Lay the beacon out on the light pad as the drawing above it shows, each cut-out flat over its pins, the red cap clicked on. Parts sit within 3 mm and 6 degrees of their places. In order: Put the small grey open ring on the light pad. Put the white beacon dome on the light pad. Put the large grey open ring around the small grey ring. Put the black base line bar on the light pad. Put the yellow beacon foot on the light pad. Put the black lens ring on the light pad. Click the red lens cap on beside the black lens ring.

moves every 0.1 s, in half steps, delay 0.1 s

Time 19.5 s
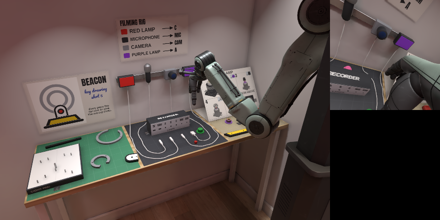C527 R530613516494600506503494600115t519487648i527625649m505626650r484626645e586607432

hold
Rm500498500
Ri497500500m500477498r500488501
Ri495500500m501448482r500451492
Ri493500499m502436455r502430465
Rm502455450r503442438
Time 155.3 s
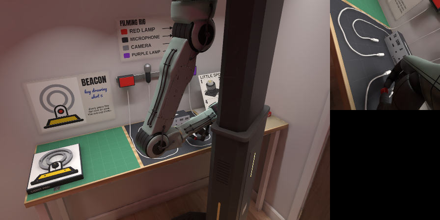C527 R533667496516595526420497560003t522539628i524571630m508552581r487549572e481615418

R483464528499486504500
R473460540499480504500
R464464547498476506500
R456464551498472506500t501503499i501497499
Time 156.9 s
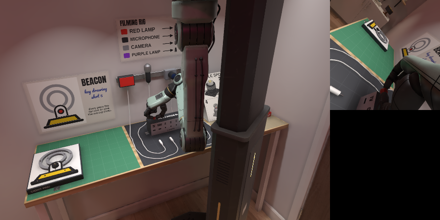C527 R474644514481595523405488472003t523540628i524570631m508554576r487551568e521627435

R401498462503466505500
R404498459503468505500
R405500455503470505500
R406502453503470503500
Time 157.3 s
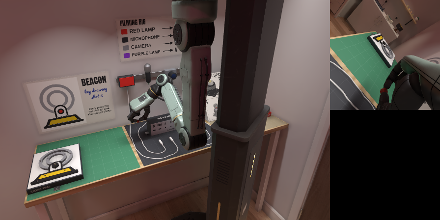C527 R452643505474595520414487450003t523540628i524570631m508554576r487551568e522627441

R406504451503470503500
R407504449501472503500
R410506446501472503500
R411506444501472503500
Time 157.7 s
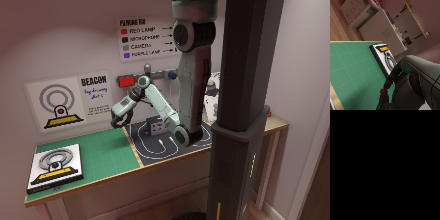C527 R431644493471594516427489432003t523540628i524570631m508554576r487551568e518627448

R411508442502474501500
R412508440502474501500
R413508438502472501500
R415510439502474501500
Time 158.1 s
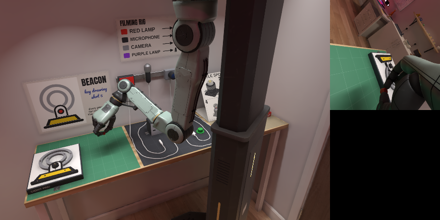C527 R411646480469594512443491418003t523540628i524570631m508554576r487551568e508626454

R415512439502474501500
R415512437502474501500
R417512438502474501500
R417514438503474499500
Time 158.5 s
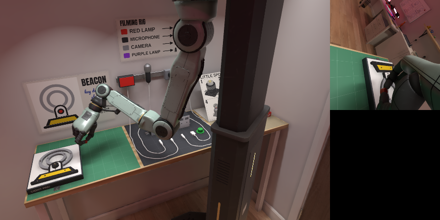C527 R393648465468595508460494408003t523540628i524570631m508554576r487551568e494623457

R418516436503474499500
R418518436502476501500
R421522439500478500500
R433526447500480500500
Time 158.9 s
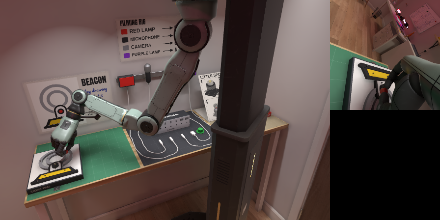C527 R372653449469595503480497402003t523540628i524570631m508554576r487551568e473615457

R451528463502486501500
R471524480500492500500
R487512494499496502500
Rt500503499i501496498
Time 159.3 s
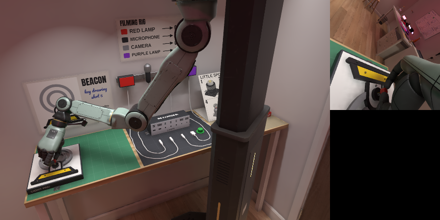C527 R365657443470595501488498401003t523540628i524570631m508554576r487551568e465610456

Rt500502499i501497498m500500501r500500501
Rt500502500m500500503r500499502
Rm500499504r500499503
Rm500499504r500499503
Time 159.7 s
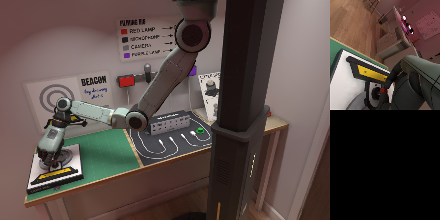C527 R365657443469595501488497401003t523539629i525570630m508554578r487551569e465610456

R500500500
R498502499
R498506499
R498508499
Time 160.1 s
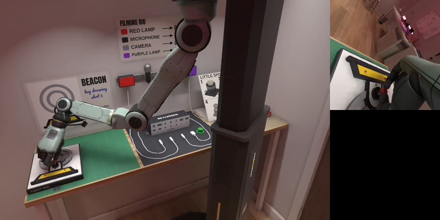C527 R365658443469595501488497401003t523539629i525569630m508553581r487550572e465610456

R500510500
R500508500
R502506501
hold
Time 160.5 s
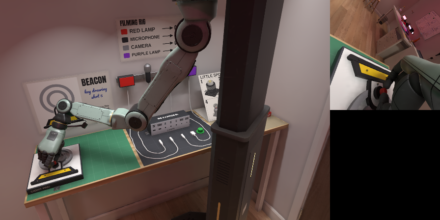C527 R365660443469595501488497401003t522539629i525569630m508553581r487550572e465610456

hold
hold
R498502499t501504498m500500501r500500501
R498506499t501506498i500496499m500500499r500500499
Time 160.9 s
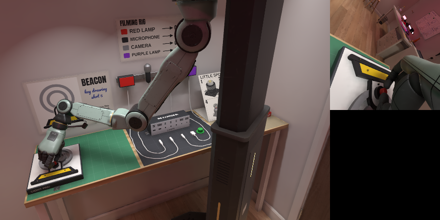C527 R365660443469595501488497401003t523539629i525569630m508553581r487550572e465610456

R500508500m500501497r500501497
R501512498m500500497
R501514498t500504498m500500499r500500499
R501516498i501497499m500500501r500499502
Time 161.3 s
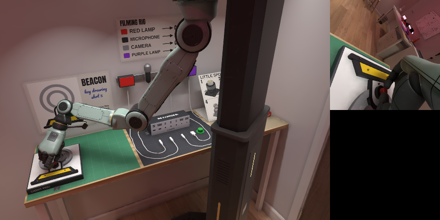C527 R365661443468595501487497401002t523539629i524569630m508553579r487551569e465610456

Rm500500503r500499503
Rt501505499m500500503
R500508500m500500503r500500502
R500502500
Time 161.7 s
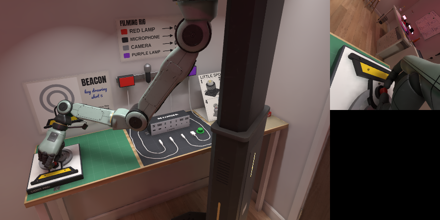C527 R364661443469595501488497401003t523539628i525569630m508553582r487550572e465610456

R501496498
R501492498
R501492498
Rt500507497i500495498
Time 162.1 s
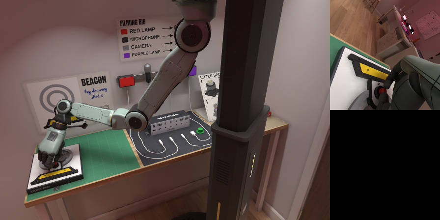C527 R365660443469595501488497401002t523539629i525569631m508553583r487550573e465610456

Rm500500499r500500499
Rt501508496i501494497m500500498
Rt501507497i501496498
Rt500502499i500499499m500500501
Rt500499500i500501500r500500501
hold
R500500500t500499500i500502500
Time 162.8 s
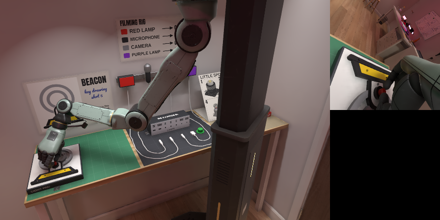C527 R365659443469595501488497401003t523538629i525569630m508553582r487550573e465610456

R500502500t500499500
Rt500496500i499503500
Rt500494500i499504500
Rt500496500i499504500m500500501r500500501
Rt500501500i500504500m500500503r500499503
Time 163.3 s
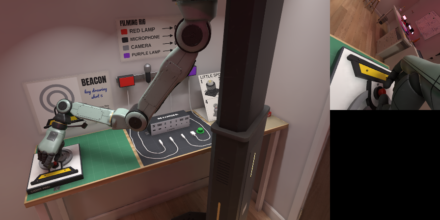C527 R365660443469595501488497401009t523535629i524572631m508553583r487550573e465610456

R500498500i500503500m500500505r500499505
R500490500m500500505
R500482500r500500503
R502480501
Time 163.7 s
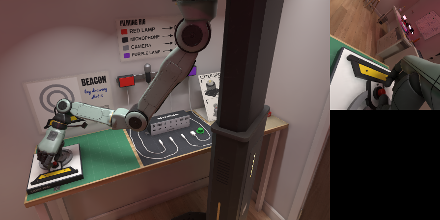C527 R365659443469595501488497401010t522535629i524577631m508553588r487549578e465610456

R504478501m500500501
R504472501
R506464502499500502500t500498500i500502500
R511454504499500504500t500495500i499505500
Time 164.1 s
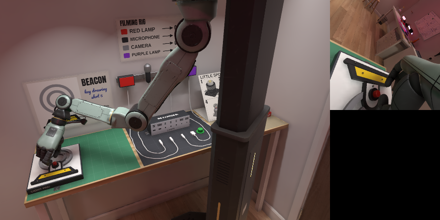C527 R365653443469595502488497401010t523535629i524577631m508553589r487549579e465610456

R515446505499500504500t500492500i499508500
R515442505t499491500i498509500
R513442504501500498500i499507500
R509452505501500496500
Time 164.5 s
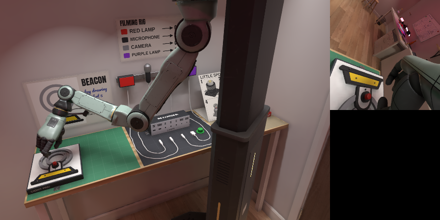C527 R368642444466594501488497401022t522528629i523585631m508553589r487549579e467611457

R507466504500500494500
R504480501
hold
hold
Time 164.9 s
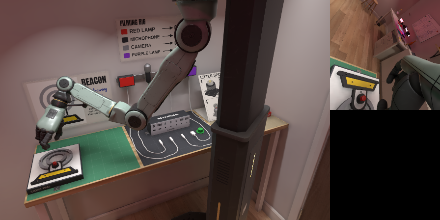C527 R370634445469595501487497401027t521525629i522589631m508553589r487549579e465610458

hold
hold
hold
hold
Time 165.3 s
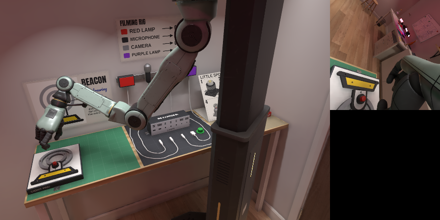C527 R370634445469595501487497401027t521525629i522589631m508553589r487549579e464610458

hold
hold
hold
hold
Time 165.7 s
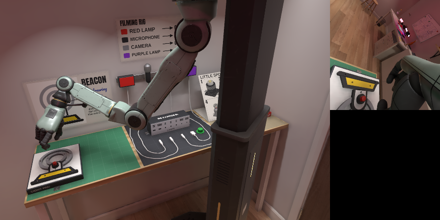C527 R370634445469595501487497401027t521525629i522589631m508553589r487549579e464610458

done
